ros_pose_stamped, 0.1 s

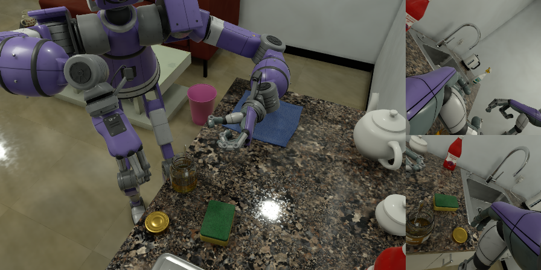R 553 -66 144, 0 0 -100, 97 26 0, 73, tips 15 3 125, 24 91 126, 6 90 125, -10 40 66. L 538 123 159, -4 -100 0, -100 4 0, 30, tips 16 -16 107, 16 -78 108, 7 -44 74, -10 -40 66. Camera 1032 -70 694, -66 23 -71, 34 94 -1
right_pose: {position: {x: 0.5532, y: -0.0656, z: 0.1436}, orientation: {x: 0.610, y: 0.793, z: 0.002, w: 0.000}}
right_gripper: {position: 0.0727}
right_thumb: {thumb_x: 0.0149, thumb_y: 0.0030, thumb_z: 0.1246}
right_index: {index_x: 0.0238, index_y: 0.0909, index_z: 0.1257}
right_middle: {middle_x: 0.0065, middle_y: 0.0904, middle_z: 0.1250}
right_ring: {ring_x: -0.0099, ring_y: 0.0404, ring_z: 0.0657}
left_pose: {position: {x: 0.5380, y: 0.1234, z: 0.1590}, orientation: {x: 0.492, y: -0.511, z: 0.490, w: 0.507}}
left_gripper: {position: 0.0304}
left_thumb: {thumb_x: 0.0157, thumb_y: -0.0156, thumb_z: 0.1072}
left_index: {index_x: 0.0158, index_y: -0.0783, index_z: 0.1078}
left_middle: {middle_x: 0.0065, middle_y: -0.0437, middle_z: 0.0745}
left_ring: {ring_x: -0.0101, ring_y: -0.0405, ring_z: 0.0659}

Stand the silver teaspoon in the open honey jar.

right_pose: {position: {x: 0.5532, y: -0.0655, z: 0.1433}, orientation: {x: 0.610, y: 0.793, z: 0.001, w: 0.000}}
right_gripper: {position: 0.0730}
right_thumb: {thumb_x: 0.0150, thumb_y: 0.0028, thumb_z: 0.1246}
right_index: {index_x: 0.0238, index_y: 0.0911, index_z: 0.1257}
right_middle: {middle_x: 0.0064, middle_y: 0.0906, middle_z: 0.1250}
right_ring: {ring_x: -0.0099, ring_y: 0.0405, ring_z: 0.0658}
left_pose: {position: {x: 0.5394, y: 0.1484, z: 0.1809}, orientation: {x: 0.491, y: -0.511, z: 0.490, w: 0.508}}
left_gripper: {position: 0.0302}
left_thumb: {thumb_x: 0.0152, thumb_y: -0.0156, thumb_z: 0.1073}
left_index: {index_x: 0.0157, index_y: -0.0785, index_z: 0.1078}
left_middle: {middle_x: 0.0066, middle_y: -0.0437, middle_z: 0.0746}
left_ring: {ring_x: -0.0101, ring_y: -0.0399, ring_z: 0.0652}
